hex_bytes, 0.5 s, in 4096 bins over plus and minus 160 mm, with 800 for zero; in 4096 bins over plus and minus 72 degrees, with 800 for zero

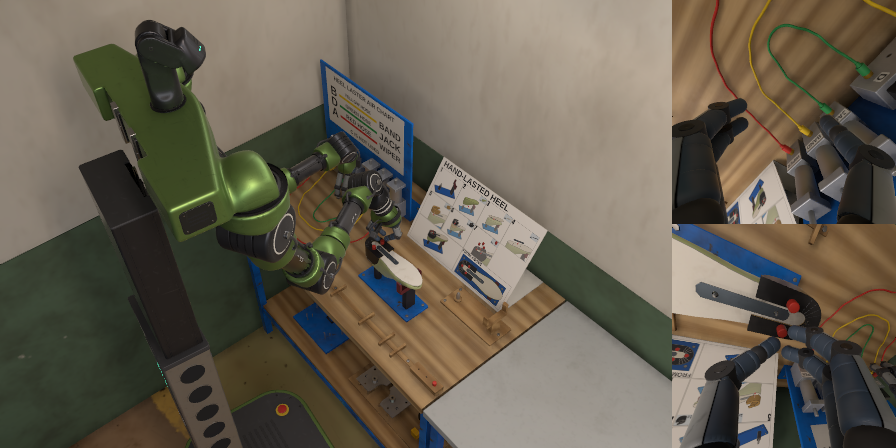R 48 1520 1408, -7 97 21, -89 -16 42, 4, tips 0 -12 144, 12 13 147, -12 4 144. L -59 1546 1662, -8 100 3, 36 0 93, 80, tips 0 49 146, 12 -48 147, -12 -48 147. Base. Camera 2506, -4 72 69, 100 6 0

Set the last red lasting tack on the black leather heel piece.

BDC47D68B80B811780DA18007CB80E80081B7FF80088D81B8008008008008008005D0800800800800800800800800800800800800
